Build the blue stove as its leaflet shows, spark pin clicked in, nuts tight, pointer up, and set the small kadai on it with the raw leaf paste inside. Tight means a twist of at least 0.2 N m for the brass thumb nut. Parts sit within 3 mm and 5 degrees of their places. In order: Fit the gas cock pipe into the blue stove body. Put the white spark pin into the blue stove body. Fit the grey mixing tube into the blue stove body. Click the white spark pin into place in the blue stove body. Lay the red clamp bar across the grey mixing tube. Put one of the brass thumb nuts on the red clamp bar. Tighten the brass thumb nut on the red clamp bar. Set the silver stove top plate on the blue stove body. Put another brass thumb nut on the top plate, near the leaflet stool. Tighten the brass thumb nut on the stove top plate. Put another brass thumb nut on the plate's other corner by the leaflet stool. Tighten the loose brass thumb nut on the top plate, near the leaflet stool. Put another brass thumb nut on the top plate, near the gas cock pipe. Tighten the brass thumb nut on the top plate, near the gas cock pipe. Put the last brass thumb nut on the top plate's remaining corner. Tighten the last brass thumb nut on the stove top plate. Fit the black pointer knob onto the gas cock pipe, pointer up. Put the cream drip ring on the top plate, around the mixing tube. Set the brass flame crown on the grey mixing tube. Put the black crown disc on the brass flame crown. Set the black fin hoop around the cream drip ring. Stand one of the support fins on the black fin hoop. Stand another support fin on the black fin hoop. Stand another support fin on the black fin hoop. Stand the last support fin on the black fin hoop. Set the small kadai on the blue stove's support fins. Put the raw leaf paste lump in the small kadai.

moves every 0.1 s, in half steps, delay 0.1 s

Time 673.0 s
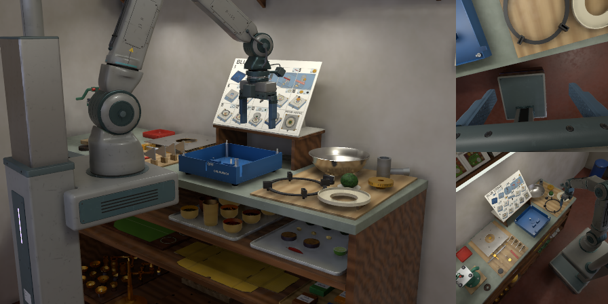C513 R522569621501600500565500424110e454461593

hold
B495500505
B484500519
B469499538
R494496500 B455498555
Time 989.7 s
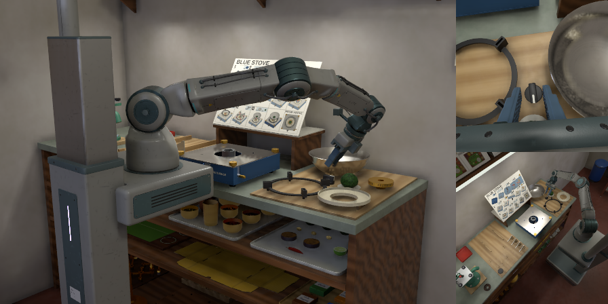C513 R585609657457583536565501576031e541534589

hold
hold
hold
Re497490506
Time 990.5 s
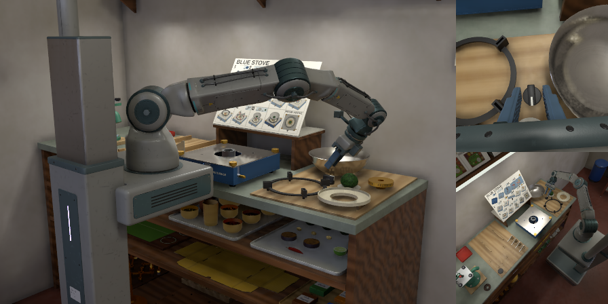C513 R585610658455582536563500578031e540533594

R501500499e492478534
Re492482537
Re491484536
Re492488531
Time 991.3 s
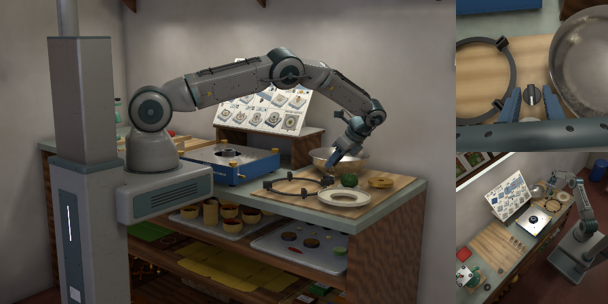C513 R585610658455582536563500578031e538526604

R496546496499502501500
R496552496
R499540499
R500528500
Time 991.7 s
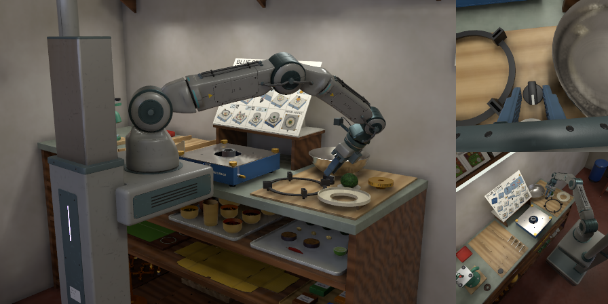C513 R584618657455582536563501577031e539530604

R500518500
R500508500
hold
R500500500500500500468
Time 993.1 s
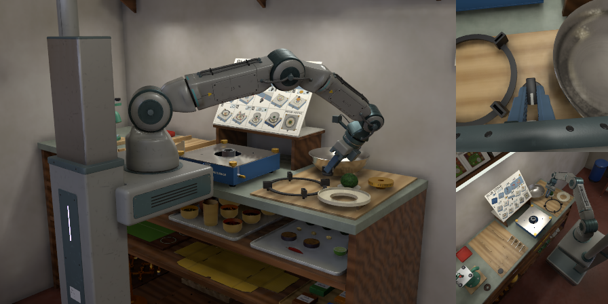C513 R582613659455582536563500577013e537525604

R401476549e464420515
R412486543
R436490530
R466494515
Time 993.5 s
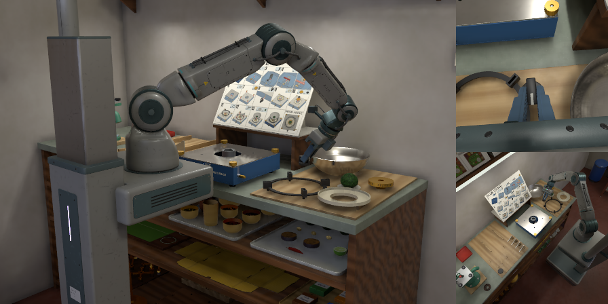C513 R563608668455582536563500577013e530509606

hold
hold
R500500500
B499500500
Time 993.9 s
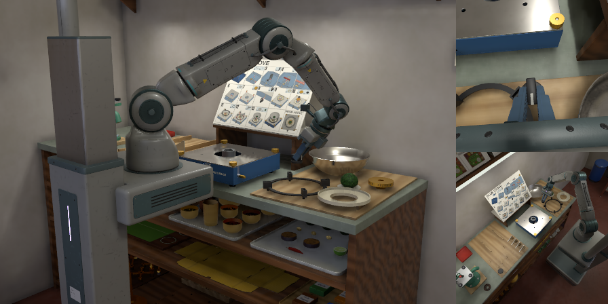C513 R559607670455582536563500577013e529506607

B492500500
B479500501
B463500501
B450500500
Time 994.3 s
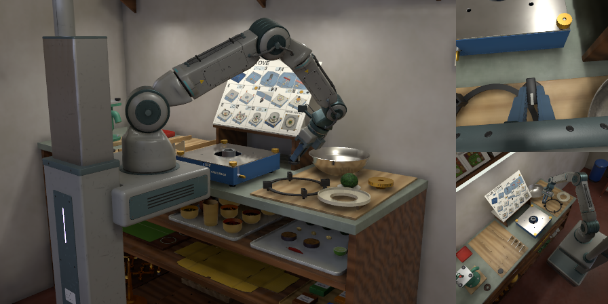C513 R555607667454581536563501578013e527506604

B442500500
B439500500
B440500501
B445500501
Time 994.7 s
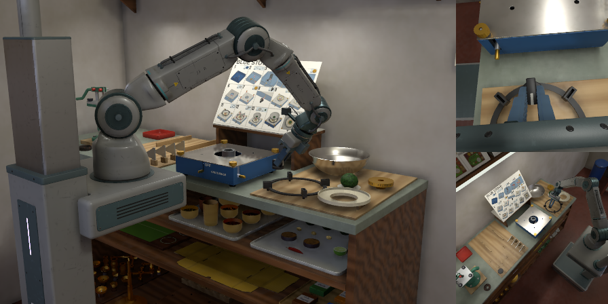C513 R539607649455582536563500578013e512506588

R500500500 B456500501
B470500501
B485500501
hold
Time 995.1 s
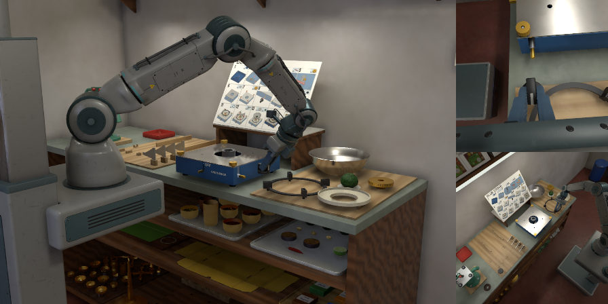C513 R528607636455582536563500578013e499506573

hold
hold
hold
hold
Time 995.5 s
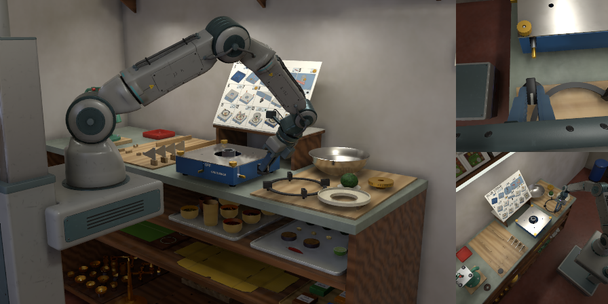C513 R528607636455582536562500578013e498506573

hold
R474506495488488480500 B500500500
R446514487478474459500
R419518483469460440500
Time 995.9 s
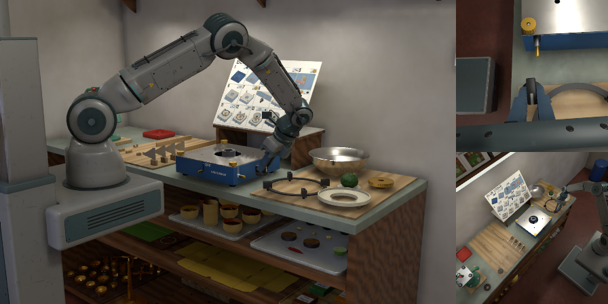C513 R525608636460587530558499581013e497504574

R408520481466450434500
R394516490475438443500
R381516503484428459500
R376518514494420478500
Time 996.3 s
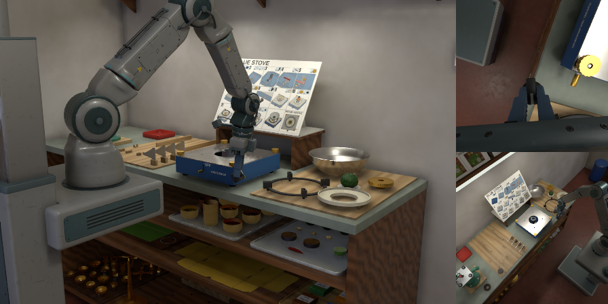C513 R504612634494600503523498597013e476485588

R378520530500414492500
R388522545504412490500
R404522554511416483500
R436514547516442477500
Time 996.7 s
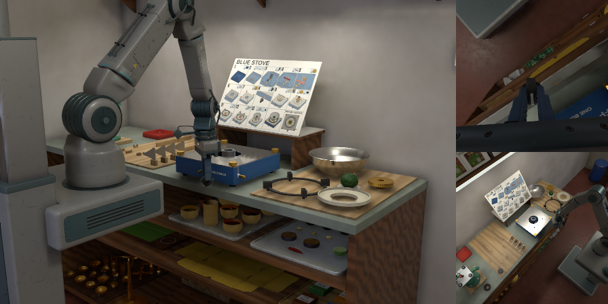C513 R480617641504600503462499593013e463481598

R471506530519470477500
R489502520521486476500
R491504519521490476500
R489502520521490476500
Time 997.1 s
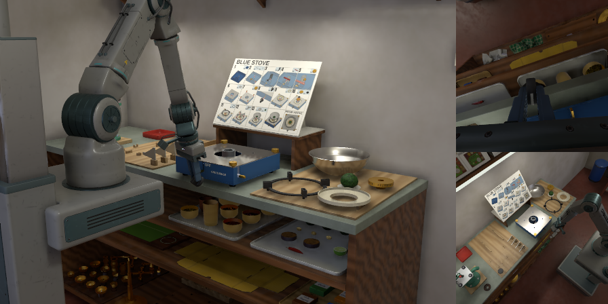C513 R474618647519597518442496581013e446480609

R492500523522488471500e363532565
R492498528528486465500e361550564
R492496531534486458500e363568562
R491496533537486455500
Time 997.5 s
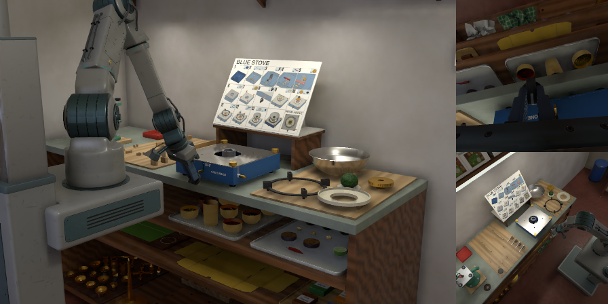C513 R471618653535586537433495574013e419486622

R491494530536486454500e363610557
R489494529533484457500e375620547
R492496520523490470500e421588527
R499500507e471542511
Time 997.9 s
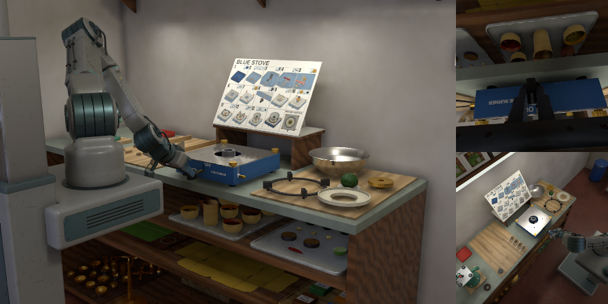C513 R468617659551561560424499565013e392506633

R503500500503500497500
hold
hold
R501502499
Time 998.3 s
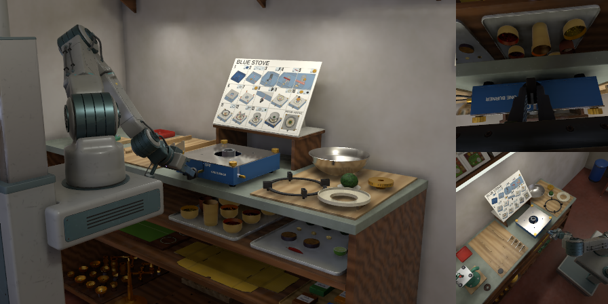C513 R468617660553558562424500565013e388511634

hold
R501502499
R503502497
hold
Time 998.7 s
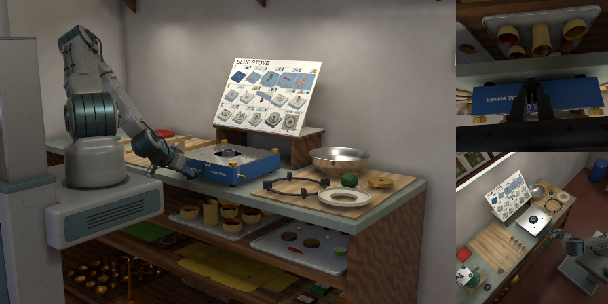C513 R468617659553558562424500565013e388511634

hold
hold
R509500517501498501500
R518502531
R518502528501498501500
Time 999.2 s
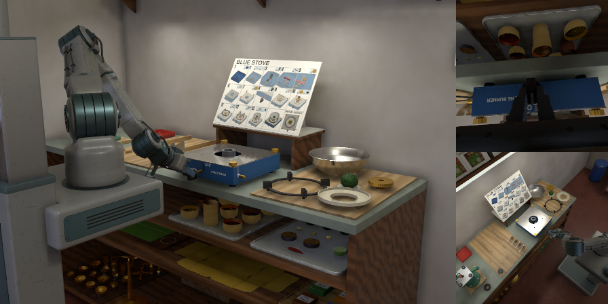C513 R469618660552558562424499565013e389511635

R509500514
R506500508
R506500508
hold
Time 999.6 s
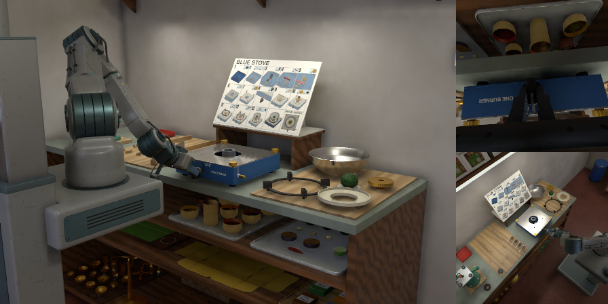C513 R471618664551558563423498564013e392512636

hold
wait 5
R497500500
hold
hold
